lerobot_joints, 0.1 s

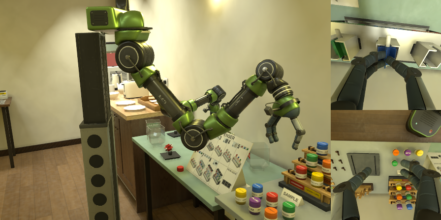R joints 23 33 107 -25 -105 -154, 563 -470 1161, 0 1 -100, -45 89 1, 65, tips 0 -41 145, 12 40 146, -12 40 146. L joints 25 24 81 -39 -94 -99, 562 523 952, 11 4 -99, -36 93 0, 0, tips 0 7 144, 12 -7 146, -12 -7 146. Torso joints 704. Base. Camera 124 -1396 1494, 5 97 -22, 100 -6 -4
{"right_j1.pos": 22.9, "right_j2.pos": 32.6, "right_j3.pos": 106.7, "right_j4.pos": -24.9, "right_j5.pos": -105.4, "right_j6.pos": -153.9, "right_grip.pos": 51, "right_thumb_x.pos": 0.0, "right_thumb_y.pos": -41.4, "right_thumb_z.pos": 145.3, "right_index_x.pos": 11.5, "right_index_y.pos": 40.2, "right_index_z.pos": 146.3, "right_middle_x.pos": -11.5, "right_middle_y.pos": 40.2, "right_middle_z.pos": 146.4, "left_j1.pos": 25.3, "left_j2.pos": 24.5, "left_j3.pos": 80.9, "left_j4.pos": -39.3, "left_j5.pos": -93.6, "left_j6.pos": -98.7, "left_grip.pos": 0, "left_thumb_x.pos": 0.0, "left_thumb_y.pos": 7.2, "left_thumb_z.pos": 144.2, "left_index_x.pos": 11.5, "left_index_y.pos": -7.0, "left_index_z.pos": 145.9, "left_middle_x.pos": -11.5, "left_middle_y.pos": -6.9, "left_middle_z.pos": 145.8, "t1.pos": 704.4, "forward.pos": 0.0, "left.pos": 0.0, "turn_left.pos": 0.0}

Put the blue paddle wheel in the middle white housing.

{"right_j1.pos": 22.9, "right_j2.pos": 32.6, "right_j3.pos": 106.7, "right_j4.pos": -24.9, "right_j5.pos": -105.4, "right_j6.pos": -153.9, "right_grip.pos": 51, "right_thumb_x.pos": 0.0, "right_thumb_y.pos": -41.3, "right_thumb_z.pos": 145.4, "right_index_x.pos": 11.5, "right_index_y.pos": 40.5, "right_index_z.pos": 146.3, "right_middle_x.pos": -11.5, "right_middle_y.pos": 40.5, "right_middle_z.pos": 146.4, "left_j1.pos": 25.1, "left_j2.pos": 29.6, "left_j3.pos": 71.6, "left_j4.pos": -40.0, "left_j5.pos": -95.6, "left_j6.pos": -100.3, "left_grip.pos": 0, "left_thumb_x.pos": 0.0, "left_thumb_y.pos": -9.4, "left_thumb_z.pos": 135.6, "left_index_x.pos": 11.5, "left_index_y.pos": 9.0, "left_index_z.pos": 137.9, "left_middle_x.pos": -11.5, "left_middle_y.pos": 9.8, "left_middle_z.pos": 137.1, "t1.pos": 704.4, "forward.pos": 0.0, "left.pos": -0.1, "turn_left.pos": 0.0}
